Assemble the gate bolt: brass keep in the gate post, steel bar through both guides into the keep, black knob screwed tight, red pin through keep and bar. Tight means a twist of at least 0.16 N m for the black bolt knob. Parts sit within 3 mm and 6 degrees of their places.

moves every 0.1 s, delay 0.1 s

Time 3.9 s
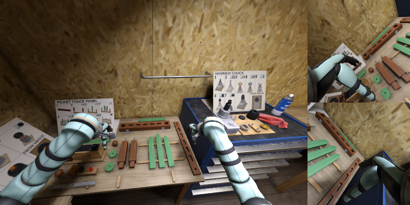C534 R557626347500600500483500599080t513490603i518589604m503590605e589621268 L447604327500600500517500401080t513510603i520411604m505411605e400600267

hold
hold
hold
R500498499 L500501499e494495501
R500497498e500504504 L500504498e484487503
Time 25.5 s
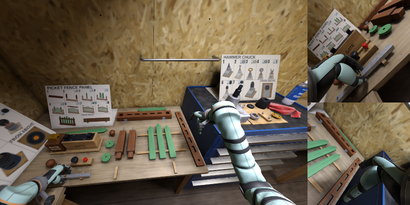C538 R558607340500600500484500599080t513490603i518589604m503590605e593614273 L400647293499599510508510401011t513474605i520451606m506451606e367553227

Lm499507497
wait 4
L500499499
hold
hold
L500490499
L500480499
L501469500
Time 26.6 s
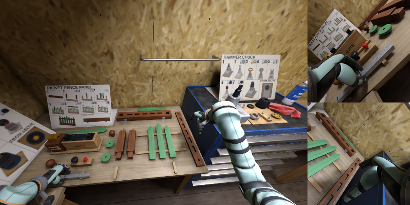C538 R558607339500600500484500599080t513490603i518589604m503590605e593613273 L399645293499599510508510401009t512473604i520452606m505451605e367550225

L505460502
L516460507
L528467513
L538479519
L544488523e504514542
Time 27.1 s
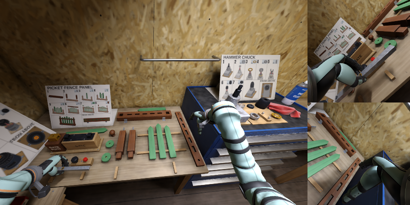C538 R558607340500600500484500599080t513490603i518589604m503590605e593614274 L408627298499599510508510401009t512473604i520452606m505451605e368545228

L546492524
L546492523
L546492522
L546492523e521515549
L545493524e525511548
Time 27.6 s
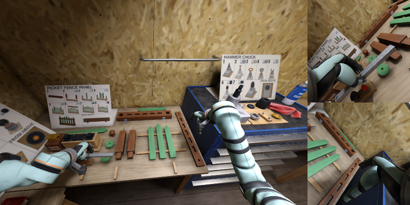C538 R558607339500600500484500599080t513490603i518589604m503590605e593613273 L433624311499600510508510401009t512473604i520452606m505451605e375554254

L541494527e528510544
L530496531e527509535
L519499534e522507526
L507502534e516505517
L498504531e511504511
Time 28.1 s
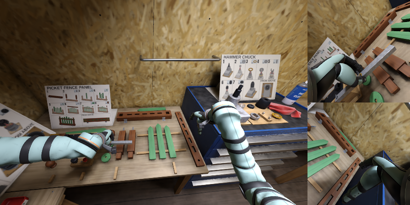C538 R558607339500600500484500599080t513490603i518589604m503590605e593613273 L449624328499600510508510401009t512473604i520452606m505451605e388558271

L494502524e506503506
L494502516e503502503
L495500509
Lt502486496i498510497
hold
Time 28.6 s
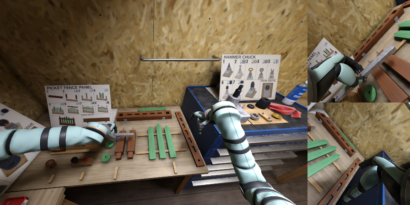C538 R558607339500600500484500599080t513490603i518589604m503590605e593614273 L447626338499600510508510401009t512473604i520452606m505451605e390559273

hold
hold
hold
Lt503484495i498509496m500505497
hold
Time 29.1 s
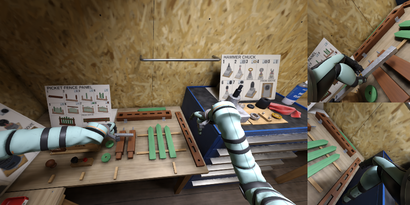C538 R558607339500600500484500599080t513490603i518589604m503590605e593614273 L447626338499599510508510401009t512474605i520453606m505452605e390559273

hold
L499498500500499499500
L497498501498497498500
L495498502497496497500
L495498503497496497500
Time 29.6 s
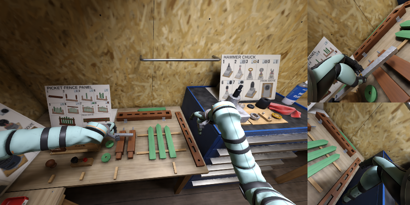C538 R558607339500600500484500599080t513490603i518589604m503590605e593614273 L446627339501600508511508401009t512474605i520453606m505451605e389559273

L495498501498498498500
L495497499
L495497499
L495497499
L494497498
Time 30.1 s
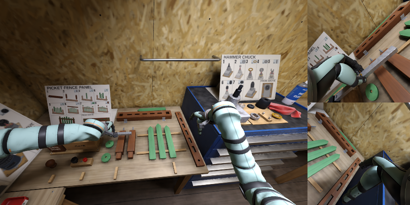C538 R558607339500600500484500599080t513490603i518589604m503590605e593614273 L443627340503600506514505401009t512474605i520453606m505451605e388558272

L494498498
hold
hold
hold
L492497498499499500500
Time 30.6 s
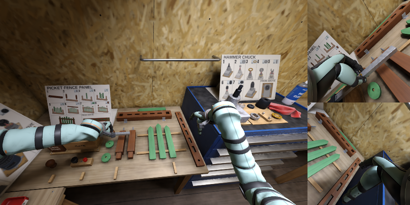C538 R558607339500600500484500599080t513490603i518589604m503590605e593614273 L442627339503600506514505401009t512474605i520453606m505451605e387558271

L483497497498499500500
L476497497498500500500
L471498497498500500500m500505498
L468498496
L468497496e489492485
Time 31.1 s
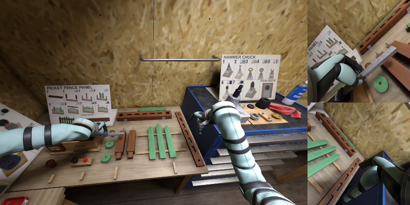C538 R558607339500600500484500599080t513490603i518589604m503590605e593614273 L432627338503600503515502401009t512474605i520453606m505451605e383556266

L473497497
L480497498
L490497498
hold
hold
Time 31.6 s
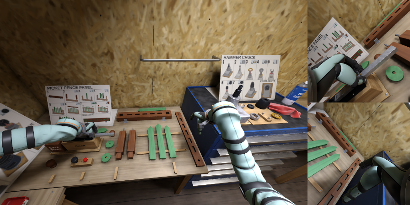C538 R558607339500600500484500599080t513490603i518589604m503590605e593614273 L419627338503600503515502401009t512474605i520453606m505451605e379553259

hold
hold
L500498499t502488497i498508497m500503499
Lt501496499i499503499m500501500
L500497499t500501500i500499500m500499500
L501496499t500501500i500499500m500499500
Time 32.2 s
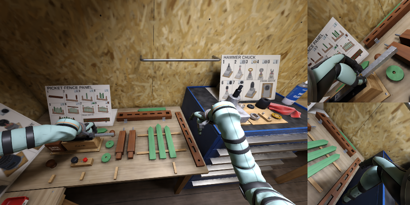C538 R558607339500600500484500599080t513490603i518589604m503590605e593614273 L419627338503600503515502401010t512475605i520452606m505451606e379553259

Lt500501500i500498500m500498500
L502499499t500502500i500497500m500497500
L509499499t500505500i500493500m500494500
L519499500t500506500i500491500m500493500
L531499502t501503500
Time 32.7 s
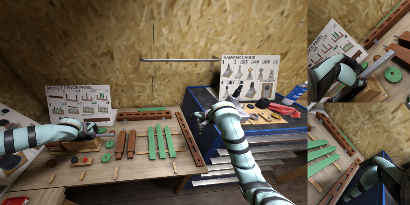C538 R558607340500600500484500599080t513490603i518589604m503590605e593614273 L423627338503600503515502401022t512480605i520445606m505445605e380554262

L541498502
L546498502e522506527
L547498503
L543499504
L535500506
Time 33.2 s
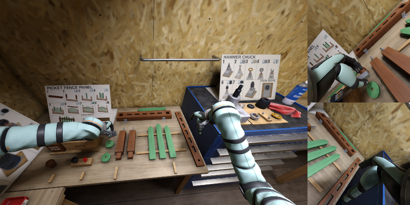C538 R558607339500600500484500599080t513490603i518589604m503590605e593614273 L447627340503600502515502401027t513481605i520441606m505442605e391558274

L515502509
L497503510
L489501505
L487498500
L488496499
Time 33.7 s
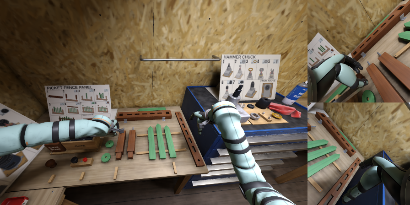C538 R558607339500600500484500599080t513490603i518589604m503590605e593614273 L447628344503600502515502401027t513481605i520441606m505442605e393559276

L489495499
L489496498
L487498498t499499500
L483499498t498499499
L479499497t498499499e491495491
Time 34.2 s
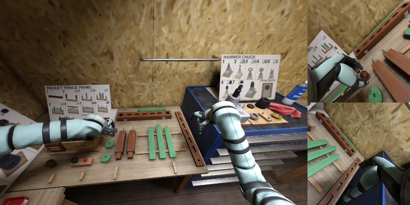C538 R558607339500600500484500599080t513490603i518589604m503590605e593614273 L441627344503600503515502401026t514480605i520441606m505442605e390558273

L474498497
L471498497
L470499496t498499500
L471498497t497500500
L476498497
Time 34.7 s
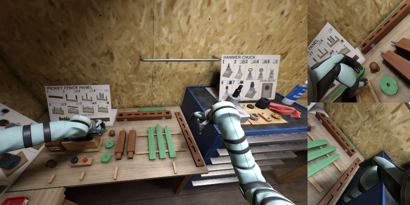C538 R558607339500600500484500599080t513490603i518589604m503590605e593614273 L427627342503600503515502401025t513480604i520441606m505442605e383556266

L482499498
L487499498
L491498498
L495498499
hold
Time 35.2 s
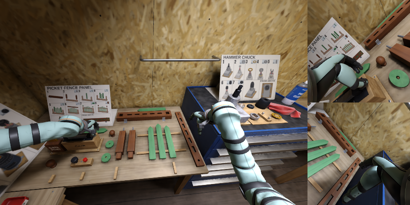C538 R558607339500600500484500599080t513490603i518589604m503590605e593614273 L419627342503600503515502401026t514480604i520441606m505442605e380555262

hold
L502492499t496502500i500498500m500497500
L504485498t495508500i500492500m500492500
L503479492500501500500t496514500i500489500m500488500
L499478483
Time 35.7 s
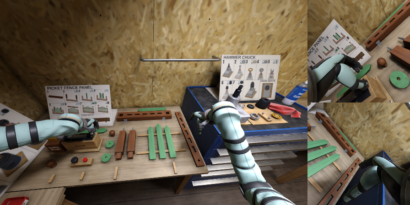C538 R558607339500600500484500599080t513490603i518589604m503590605e593614273 L420622341503600503514502401039t510487605i520435606m505435606e379552260

L489486471499502501500t502506500e487484477
L480495462e484486468
L477499459499502501500t502499500
L476501458499503501500t501499500
L476505459498503501500
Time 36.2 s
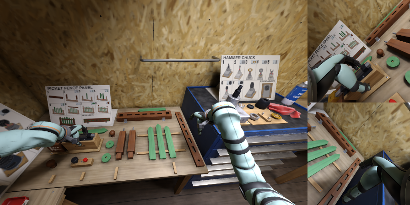C538 R558607340500600500484500599080t513490603i518589604m503590605e593614273 L411619324501600502511502401050t512492605i520430606m505429606e373546247

L478509461
L485519471499501500500
L491526483499501501500
L495523492
L499516497
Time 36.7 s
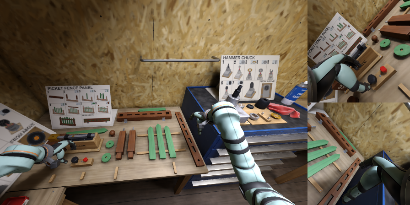C538 R558607340500600500484500599080t513490603i518589604m503590605e593614273 L402630309500600500508500400050t512492605i520430606m505429606e369546233

L501507499
L501501499
hold
hold
hold
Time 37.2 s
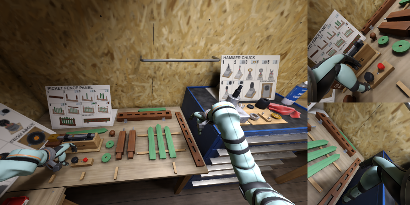C538 R558608340500600500484500599080t513490603i518589604m503590605e593614273 L402632309500600500508500400050t512492605i520430606m505429606e369548234

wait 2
L501504499t500495500i500504500m500505500
L501510500
L501513500m500505500
L501514500t500496500i500506500m500506500
L500512500t500496500m500506500
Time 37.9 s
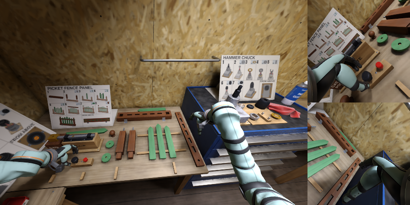C538 R558608340500600500484500599080t513490603i518589604m503590605e593614273 L402636309500600500508500400041t512488605i520433606m505434606e369550235

L501509499t500496500i500506500m500506500
Lt500496500i500507500m500506500
Lt500496500i500507500m500506500
L500499499t500495500i500507500m500506500
Lt500495500i500507500m500506500
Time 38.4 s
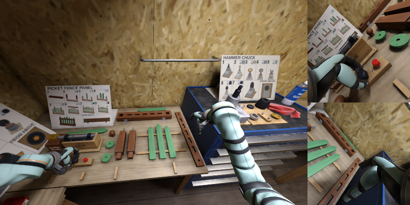C538 R558607340500600500484500599080t513490603i518589604m503590605e593614273 L402641309500600500508500400026t513482605i520444606m505444606e369553237

Lt500499499i500503499m500501499
Lt501493498i499505498m500503498
L501497498t501486496i499507497m500505497
L501489499t502482495i499509497m500507497
L500480499t501483496
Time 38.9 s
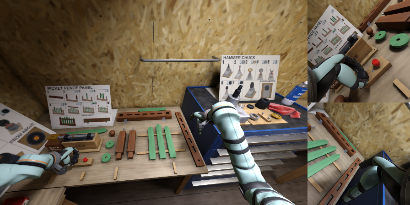C538 R558608340500600500484500599080t513490603i518589604m503590605e593614273 L402640309500600500508500400022t513480604i520446605m505446605e369552236

L500467499m500507497e499478493
L500458500500499500500e501475491
L498454506500491500500t502484496i498509497e501478493
L495455513500480500500e503484503
L491466522500467500500
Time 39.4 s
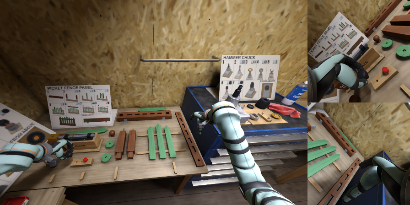C538 R558607340500600500484500599080t513490603i518589604m503590605e593614273 L401620311500600501518501402021t512480604i521446605m506446605e369541233

L488478529500456500500
L487485533500451500500
L487491533500451501500
L487494531500454502500e526503554
L489496527500459502500
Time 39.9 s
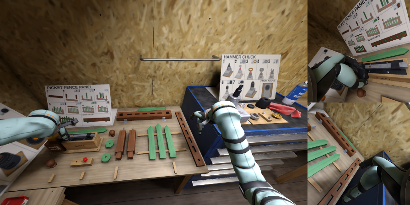C538 R558607339500600500484500599080t513490603i518589604m503590605e593613273 L395611325501600500580499440021t513480604i521446605m506446605e375543251

L493502518501472501500
L497509508501485501500
L498509502
L500504500
L500501499
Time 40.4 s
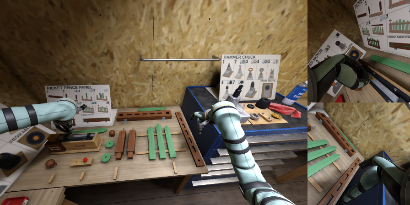C538 R558607339500600500484500599080t513490603i518589604m503590605e593614273 L391614334500600500598500481021t513480604i521446605m506446605e383545265

L500501499
hold
L501500499
hold
hold
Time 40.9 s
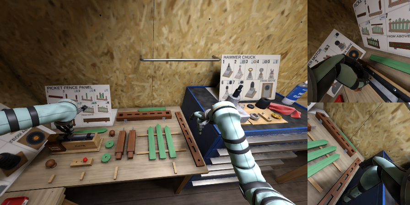C538 R558607339500600500484500599080t513490603i518589604m503590605e593614273 L391615334500600500598500481021t513480604i521446605m506446605e383546266

L500498499
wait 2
L500500499
L500502500
L499503500
L500504499t503484496m499507498
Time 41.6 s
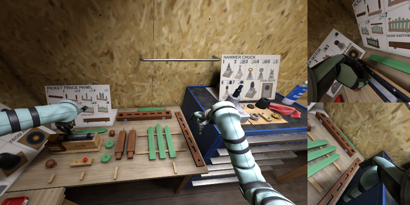C538 R558607339500600500484500599080t513490603i518589604m503590605e593614273 L391617334500600500598500481021t513480604i521446605m506446605e384546266

L501504499
L500504499
L500503499
hold
L500499499
